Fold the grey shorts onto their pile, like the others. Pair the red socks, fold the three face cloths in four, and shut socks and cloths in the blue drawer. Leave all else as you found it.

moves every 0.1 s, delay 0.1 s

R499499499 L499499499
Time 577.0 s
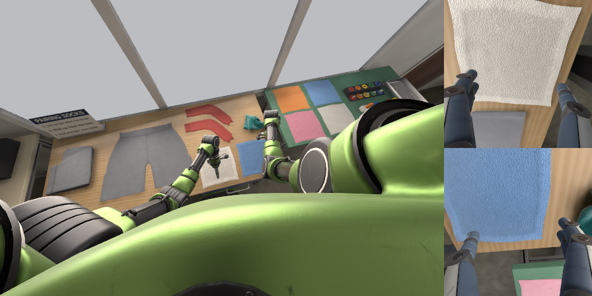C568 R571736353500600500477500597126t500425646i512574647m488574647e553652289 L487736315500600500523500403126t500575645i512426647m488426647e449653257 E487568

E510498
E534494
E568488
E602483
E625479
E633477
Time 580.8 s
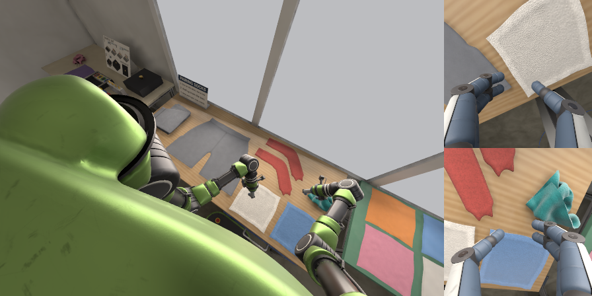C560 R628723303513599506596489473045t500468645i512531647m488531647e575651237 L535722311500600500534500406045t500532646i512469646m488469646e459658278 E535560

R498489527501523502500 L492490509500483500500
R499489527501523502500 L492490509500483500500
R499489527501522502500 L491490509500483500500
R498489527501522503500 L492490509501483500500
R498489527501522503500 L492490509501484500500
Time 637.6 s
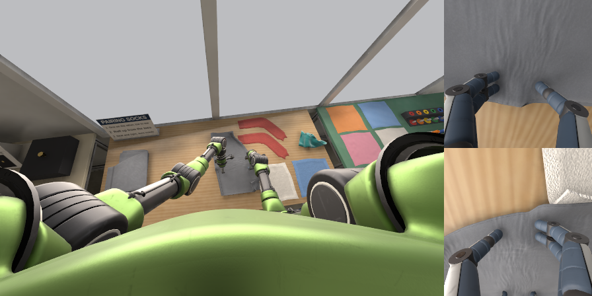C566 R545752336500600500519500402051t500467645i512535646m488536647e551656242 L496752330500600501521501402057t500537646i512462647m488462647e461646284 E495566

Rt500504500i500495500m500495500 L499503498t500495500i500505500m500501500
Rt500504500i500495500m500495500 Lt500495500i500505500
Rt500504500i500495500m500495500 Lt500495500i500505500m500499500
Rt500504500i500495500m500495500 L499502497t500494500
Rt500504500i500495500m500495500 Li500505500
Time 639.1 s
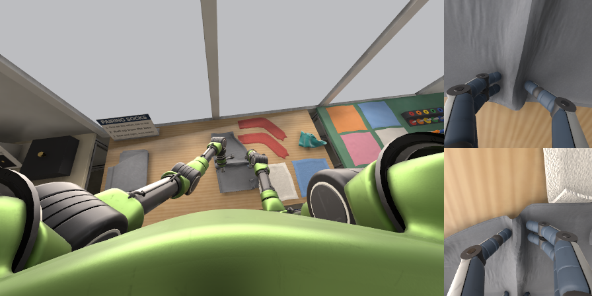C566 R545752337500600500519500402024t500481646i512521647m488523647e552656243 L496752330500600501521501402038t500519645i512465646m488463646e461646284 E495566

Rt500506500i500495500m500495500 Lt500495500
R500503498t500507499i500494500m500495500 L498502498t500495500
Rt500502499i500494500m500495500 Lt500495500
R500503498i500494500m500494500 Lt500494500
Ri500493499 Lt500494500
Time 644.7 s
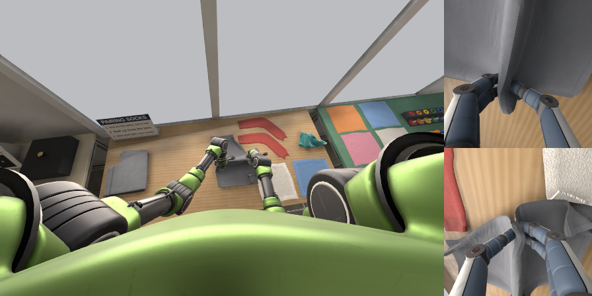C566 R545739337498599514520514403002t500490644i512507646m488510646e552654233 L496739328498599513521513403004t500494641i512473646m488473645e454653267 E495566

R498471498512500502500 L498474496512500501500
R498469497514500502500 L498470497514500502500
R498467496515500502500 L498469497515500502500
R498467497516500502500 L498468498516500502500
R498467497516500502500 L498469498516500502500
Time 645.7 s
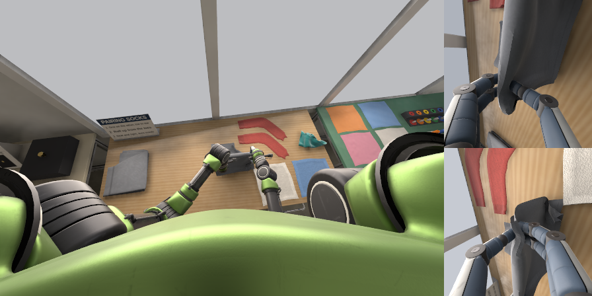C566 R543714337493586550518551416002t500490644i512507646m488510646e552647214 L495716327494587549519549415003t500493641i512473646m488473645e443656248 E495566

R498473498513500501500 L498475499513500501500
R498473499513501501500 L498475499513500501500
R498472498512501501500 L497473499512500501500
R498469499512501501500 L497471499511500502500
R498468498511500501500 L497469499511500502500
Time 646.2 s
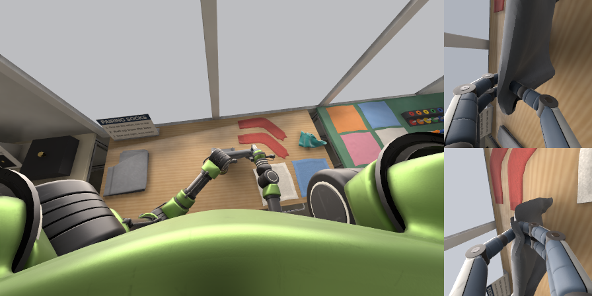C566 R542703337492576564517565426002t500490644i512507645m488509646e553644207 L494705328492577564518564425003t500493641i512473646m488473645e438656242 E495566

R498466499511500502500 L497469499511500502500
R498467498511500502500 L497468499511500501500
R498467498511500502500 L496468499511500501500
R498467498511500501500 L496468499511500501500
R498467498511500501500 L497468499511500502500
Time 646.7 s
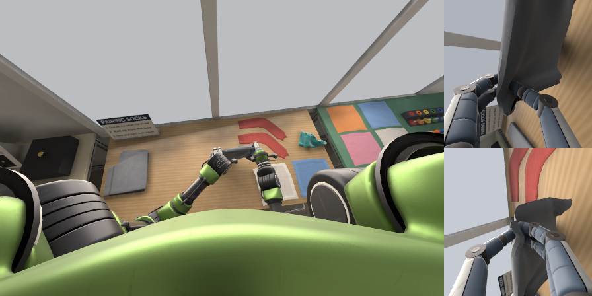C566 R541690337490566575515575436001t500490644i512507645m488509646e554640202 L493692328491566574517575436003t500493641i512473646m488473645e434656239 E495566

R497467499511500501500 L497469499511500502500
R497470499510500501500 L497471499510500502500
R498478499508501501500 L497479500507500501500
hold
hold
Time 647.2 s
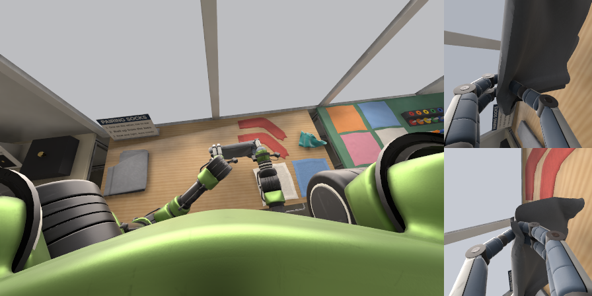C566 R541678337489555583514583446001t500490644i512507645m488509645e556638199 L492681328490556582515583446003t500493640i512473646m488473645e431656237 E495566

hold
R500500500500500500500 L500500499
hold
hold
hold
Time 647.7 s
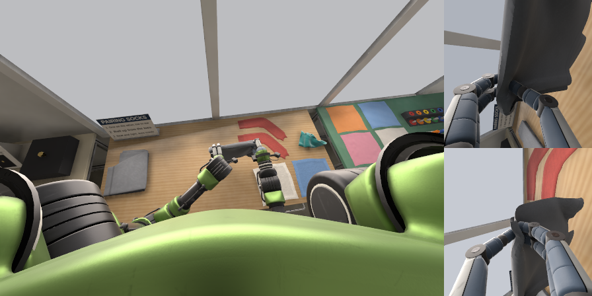C566 R541678337489554583514584447001t500490644i512507645m488509645e556638199 L492681328490555583515583446003t500493640i512473646m488473645e431655237 E495566

hold
hold
hold
hold
hold
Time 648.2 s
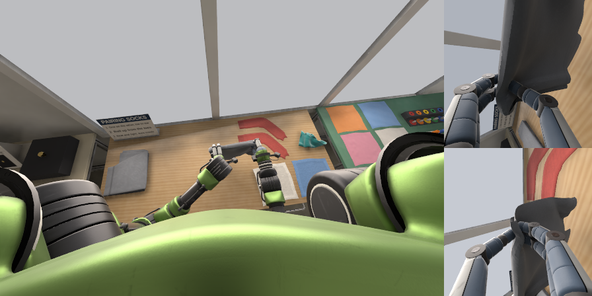C566 R541678337489554583514584447001t500490644i512507645m488509645e556638199 L492681328490556583515583446002t500493640i512474646m488473645e431655237 E495566

hold
hold
hold
hold
hold
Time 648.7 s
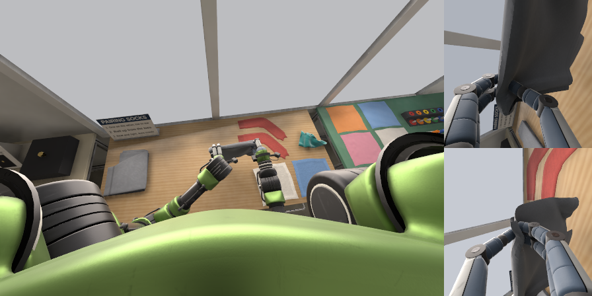C566 R541678337489554583514584447001t500490644i512507645m488509645e556638199 L492681328489556583515583446002t500493640i512474646m488473645e431655237 E495566

hold
hold
hold
hold
hold
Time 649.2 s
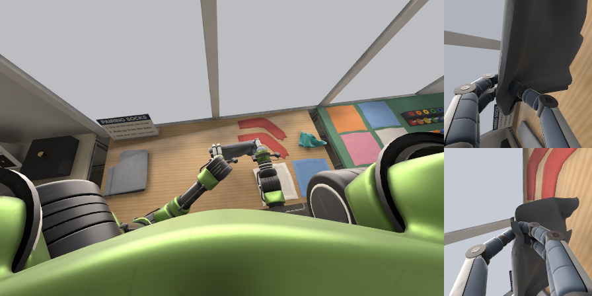C566 R541678337489554583514584447001t500490644i512507645m488509645e556638199 L492681328489556583515583446002t500493640i512474646m488473645e431655237 E495566

hold
hold
R496497504500496500500 L498497499500496500500
R493495509500493500500 L496495498500493500500
R490493514499490500500 L494494497500489500500
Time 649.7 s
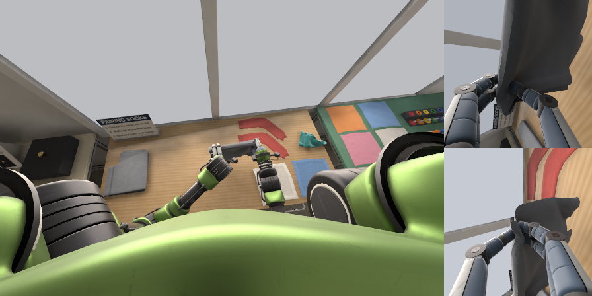C566 R540677338488554583515584447001t500490644i512507645m488509645e556638199 L491680328488556582516583446002t500493640i512474646m488473645e431656237 E495566

R488494516499488500500 L493493497500488499500
R487494516499487499500 L493493497500488499500
R487494516498487499500 L494493497500488499500
R487494516498487499500 L495493497499488500500
R487494516498487500500 L495493497499487500500
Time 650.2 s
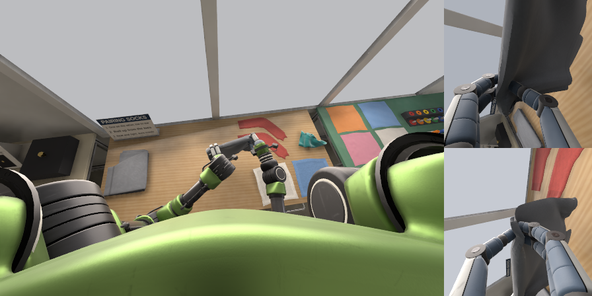C566 R535674344475555579524583450001t500490644i512506645m488509645e549642205 L489678327475556579525582449002t500493640i512474646m488473645e433656239 E495566

R486494516499488500500 L495493497499487500500
R486494516499488500500 L495493498500487500500
R485493515499488499500 L495493498500487500500
R486493515499487499500 L496492498500488499500
R489494511 L497494498500491500500
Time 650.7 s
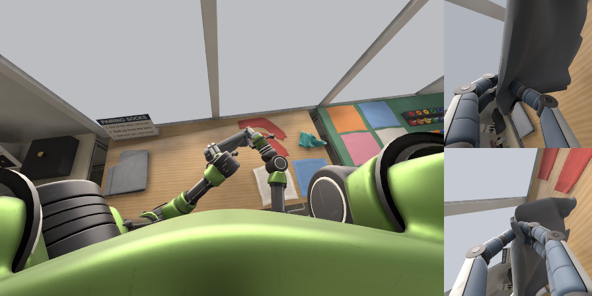C566 R529672351462557573533582453001t500490644i512507645m488509645e547647215 L486675326462557573534582454002t500493640i512474646m488473645e437656242 E495566

R493496506499494500500
R497498501 L499498499500498500500
hold
hold
hold
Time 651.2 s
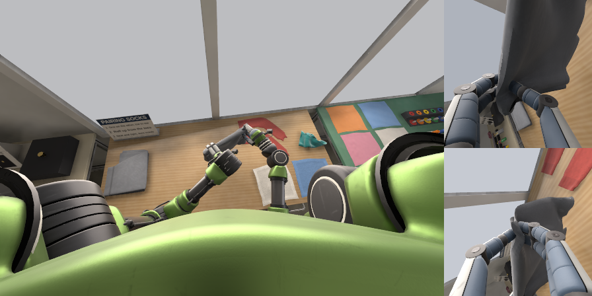C566 R527671353457558569536581454001t500490644i512506645m488509645e547650220 L486674326458557570537581456002t500493640i512474646m488473645e439656244 E495566

hold
hold
hold
hold
hold
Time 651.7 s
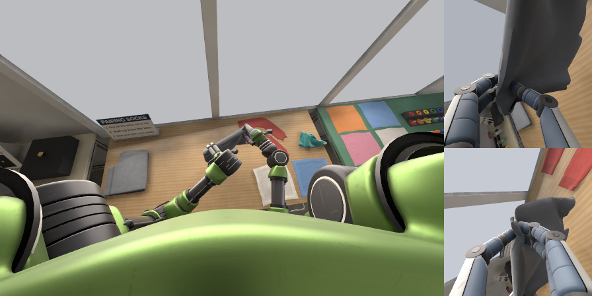C566 R527671353457558569536581454001t500490644i512506645m488509645e547650220 L486674326458558570537581456002t500493640i512474646m488473645e439656244 E495566

B501504506
B503512517
B506521530
B508529541
B510537552
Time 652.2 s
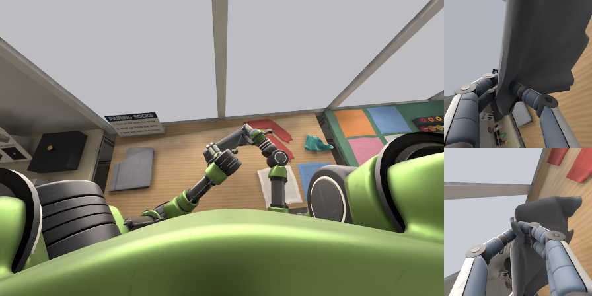C566 R525671353457558570536582454001t500490644i512506645m488509645e545650221 L484674326457557570537582456002t500493640i512474646m488473645e436656244 E495566

B512544561
B513550569
B513554575
B513557580
B513558583
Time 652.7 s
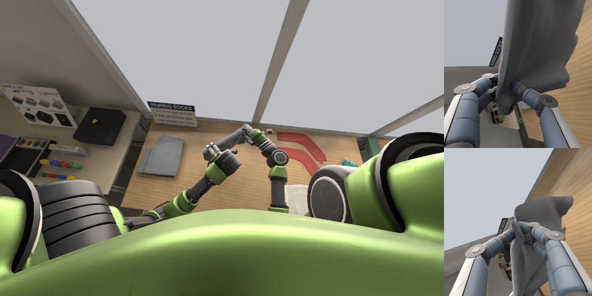C566 R526671353457558569536581454001t500490644i512506645m488509645e547650219 L485674325458558570537581456002t500493640i512474646m488473645e438656243 E495566

B513559583
B513558581
R499499498 B513555577
B512550572
B511545564
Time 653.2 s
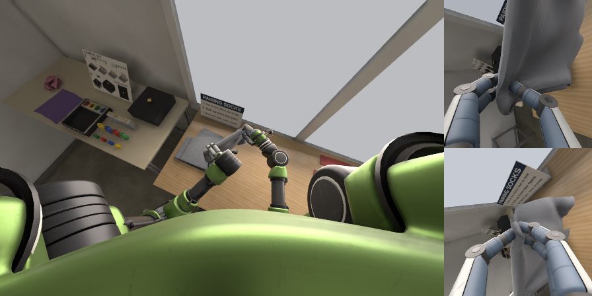C566 R527671352458558569536581454001t500490644i512506645m488509645e548650219 L486674325458558570538581456002t500493640i512474646m488473645e440656243 E495566

B510539555
B509532545
B507524534
B504515521
B502506509
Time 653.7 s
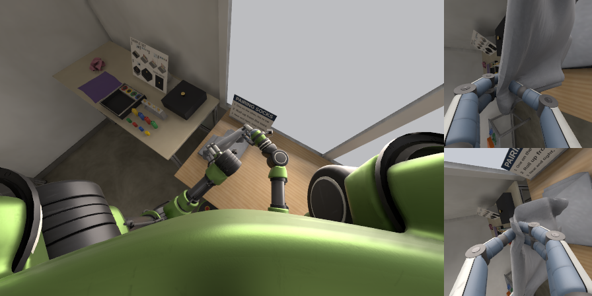C566 R527671353458558569536581454001t500490644i512506645m488509645e549650220 L487674326458558570538581456002t500493640i512474646m488473645e441656243 E495566

hold
L504499498
hold
hold
hold
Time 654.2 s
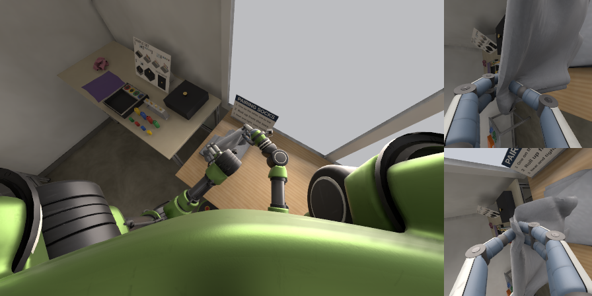C566 R526671353457558569536581454001t500490644i512506645m488509645e546650221 L485674326458557570537582456002t500493640i512474646m488473645e438656244 E495566

hold
hold
hold
hold
hold
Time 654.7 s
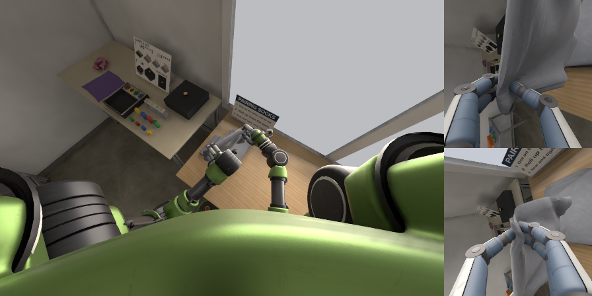C566 R527671353457558569536581454001t500490644i512506645m488509645e548650220 L486674326458558570537581456002t500493640i512474646m488473645e439656244 E495566

hold
hold
hold
hold
hold
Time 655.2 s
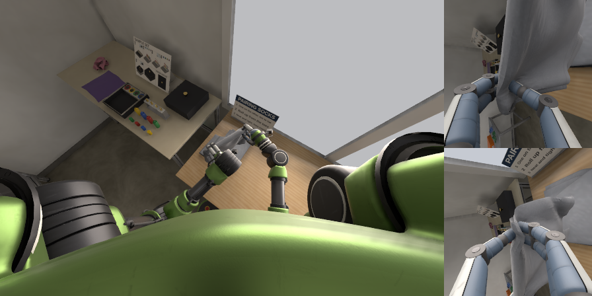C566 R527671353457558569536581454001t500490644i512506645m488509645e547650220 L486674326458558570537581456002t500493640i512474646m488473645e439656244 E495566

hold
hold
hold
hold
hold
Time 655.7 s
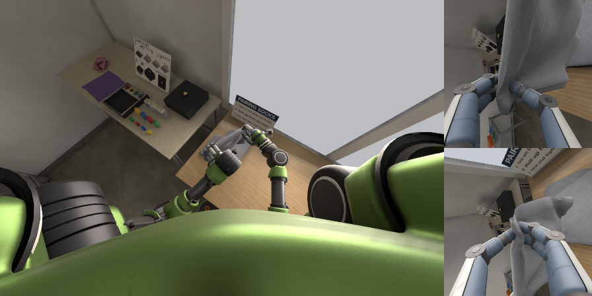C566 R527671353457558569536581454001t500490644i512506645m488509645e547650220 L486674326458557570537581456002t500493640i512474646m488473645e439656244 E495566

hold
hold
hold
hold
hold
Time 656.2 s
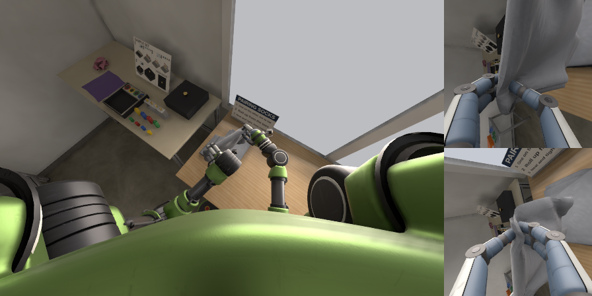C566 R527671353457558569536581454001t500490644i512506645m488509645e547650220 L486674326458557570537581456002t500493640i512474646m488473645e439656244 E495566

hold
hold
hold
hold
hold
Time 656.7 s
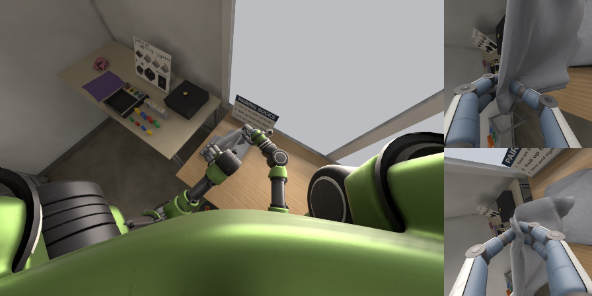C566 R527671353457558569536581454001t500490644i512506645m488509645e547650220 L486674326458558570537581456002t500493640i512474646m488473645e439656244 E495566

R492500512500497500500 L495500507500497500500
R485500524500494500500 L491500516500494500500
R479500535500492500500 L487500523500491500500
R477500539500491500500 L487501526500491500500
R476500540500490500500 L487501527500491500500
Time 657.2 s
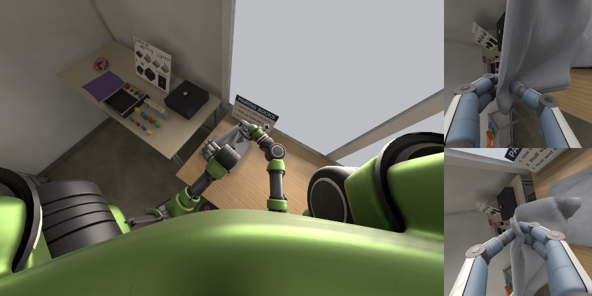C566 R521672362452558566539581457001t500490644i512506645m488509645e550653232 L482675332452558566541581458002t500493640i512474646m488473645e442656247 E495566

R476500539501490500500 L487501526501491500500
R476500538501490500500 L487500526501490500500
R476500537501491500500 L486500525501490501500
R476499537500491500500 L487499526500490500500
R476499538500491500500 L487500526500491500500
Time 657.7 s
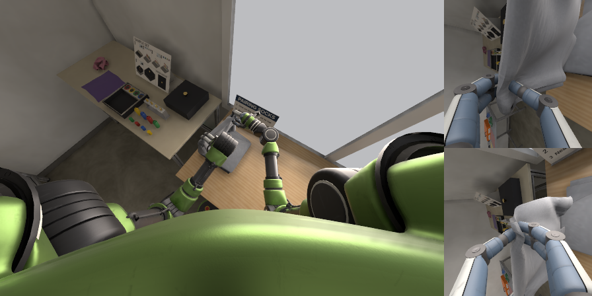C566 R512672376445558560544582463001t500490644i512506645m488509645e551656248 L478675342445557560545582464002t500493640i512474646m488473645e447656251 E495566

R476499538500491500500 L487500527500491500500
R475500537500491500500 L487501526500491500500
R477503531500492500500 L487503523500492500500
R479505525500494500500 L487506518500494500500
R480507520500495500500 L487507515500495500500
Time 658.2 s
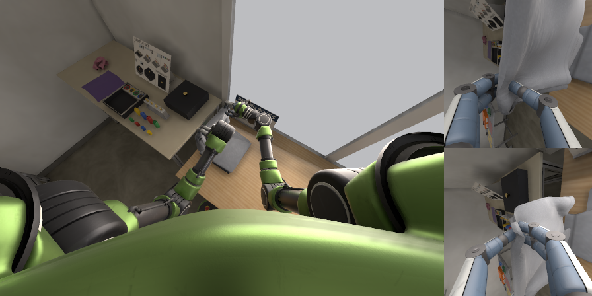C566 R502673391438558553548581468000t500490644i512506645m488509645e550655268 L472676352438558552549581469002t500493640i512474646m488473645e451655259 E495566

R480508518500496499500 L486508513500496499500
R481508517500496499500 L486508513500496499500
R482510516500496499500 L487510513500496499500
R488514511500497499500 L492514508500497499500
R496519505499498499500 L498519502
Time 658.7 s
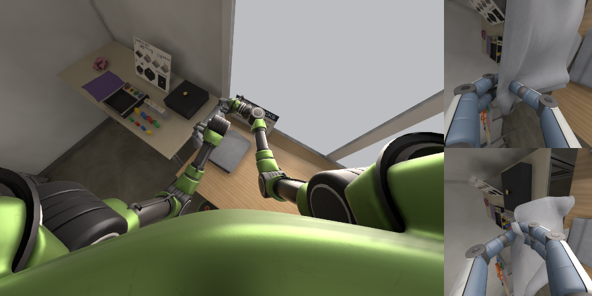C566 R495677399435558549551581471000t500490644i512506645m488509645e549653279 L467680358435559548552581472002t500493640i512474646m488473645e452654263 E495566

R501522499 L502522497500500499500
R505523495499500499500 L505523495499500499500
R508522492 L508522492
R512521489499500498500 L512521489499500498500
R515520488 L515520488
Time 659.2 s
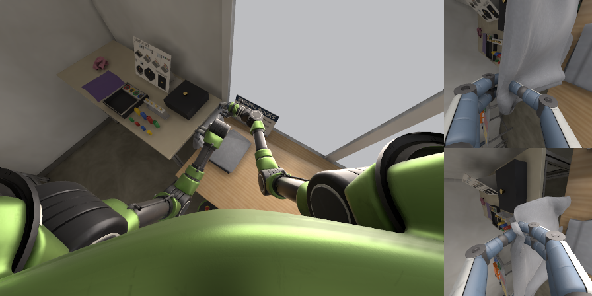C566 R496687398435560547552580470000t500490643i512506645m488509645e549652281 L469690357435560547553580471002t500493640i512474646m488473645e452654262 E495566

R516519487 L516519487
R516519487499500499500 L516519487500500499500
R516519487 L516519486499500499500
R516519487499500499500 L516519486
R516519487 L516519486499500498500
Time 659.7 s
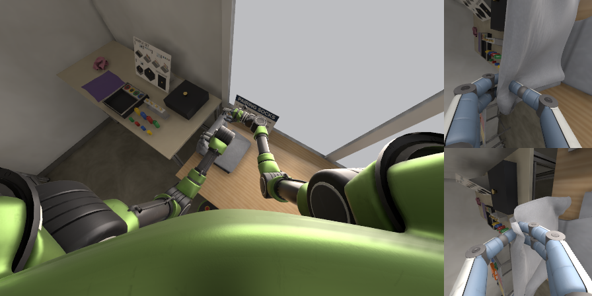C566 R502694394436561546553579469000t500490643i512506645m488509645e550653278 L475698353436561547554579471002t500493640i512474646m488473645e452654261 E495566

R517519487500500498500 L516519487
R516519487 L516520487
R516519487500500498500 L516520487499500499500
R516519487499500499500 L516519486
R516519486499500499500 L516519486499500499500
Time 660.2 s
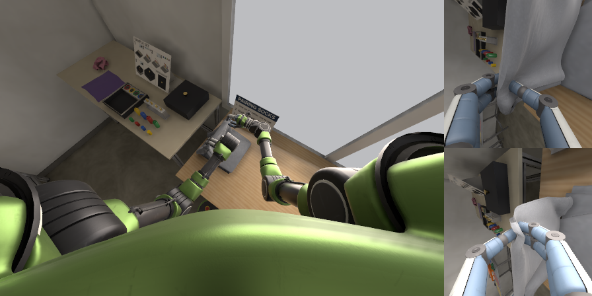C566 R509703389437563546555578469000t500490643i512506645m488509645e551654275 L482706348437563546556577470002t500493640i512474646m488473645e453654260 E495566

R515518487499500499500 L515518487
R511513490 L511513490500500499500
hold
L502502497500500499500
L500500499
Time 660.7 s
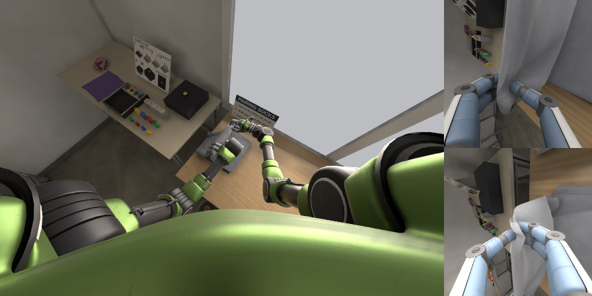C566 R514709385438564546555577468000t500490643i512506645m488509645e552654274 L486712344438564545556577469002t500493640i512474646m488473645e454654260 E495566

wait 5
R499498499
hold
hold
hold
R504499496 L504499496
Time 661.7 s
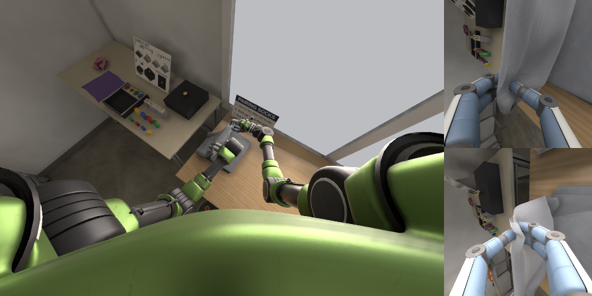C566 R514708385438564545556577468000t500490643i512506645m488509645e552654274 L487712344438564545557577469002t500493640i512474646m488473645e454654260 E495566

R509499493 L509499493
R513499490 L513499490
R515499489 L514499489
R515500489 L514499489
R515500490 L514499490
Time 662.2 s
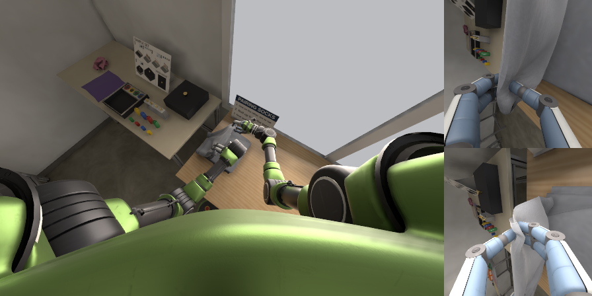C566 R518708382438564545556577468000t500490643i512506645m488509645e553655271 L491712342438564545556577469002t500493640i512474646m488473645e455654260 E495566

R515499491 L514499490
R515500491 L515500490500500499500
R514506490499500499500 L515506489
R514512489 L515512489
R514517488 L515517488499500499500
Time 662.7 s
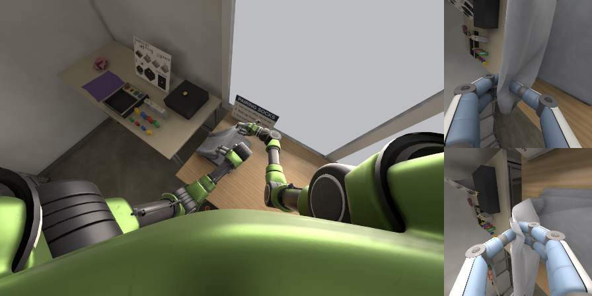C566 R524709379438564545556576468000t500490643i512506645m488509645e554655269 L497713338438564545557576469002t500493640i512474646m488473645e457654260 E495566

R515519488499500499500 L515519489
R515520489 L515520488499500498500
R515520489499500498500 L514520488
R515520489 L514520488
R514520488 L514519488
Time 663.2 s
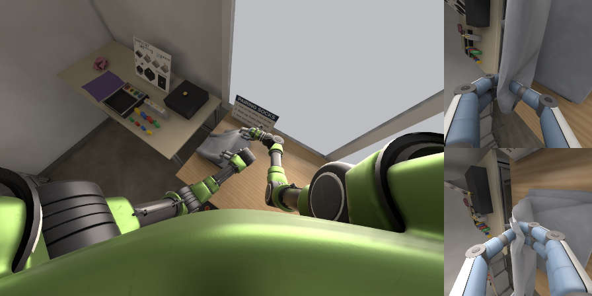C566 R530718375439566545557575467000t500490643i512506645m488509645e555655269 L503721334439566545558575468002t500493641i512474646m488473645e461653261 E495566

R514520488499500499500 L514519489499500499500
R514519489499500499500 L514520488499500498500
R514519489 L514519489
R513518490499500498500 L514519489499501498500
R513518489 L513518489
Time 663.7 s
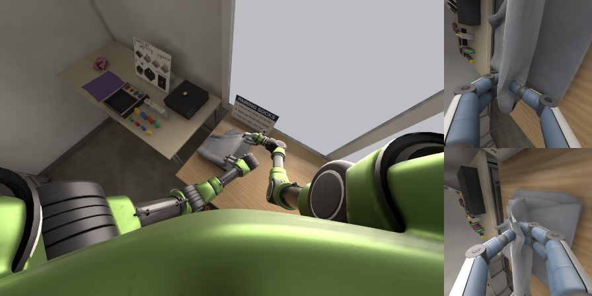C566 R537727370440567544558574466000t500490643i512506645m488509645e557655271 L510730329440567544559574468002t500493641i512474646m488473645e466651263 E495566

R512518490499500498500 L513518489499500498500
R512518489 L512518489499500498500
R512518490499500498500 L512518489
R513518490 L512518489499500498500
R512517490 L512517490i500517495
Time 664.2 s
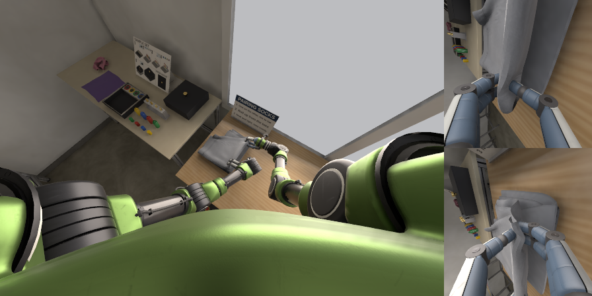C566 R542735366442569543559572465000t500490643i512506645m488509645e559654275 L515737325441569543560573466002t500493641i512474646m488473645e471649265 E495566

R508512492 L508512492
hold
hold
hold
hold
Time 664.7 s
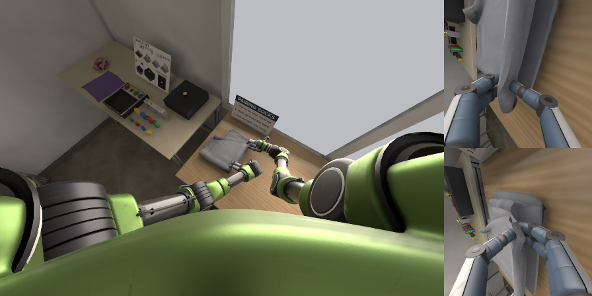C566 R544738365442569543559572465000t500490643i512506645m488509645e561653276 L517741323442569543561572466002t500493641i512474646m488473645e474648265 E495566

hold
R502502499 L502502499
R504504499501499501500 L504505499501500501500
R505506499 L506507499501500502500
R506506499501499502500 L506506499502500503500
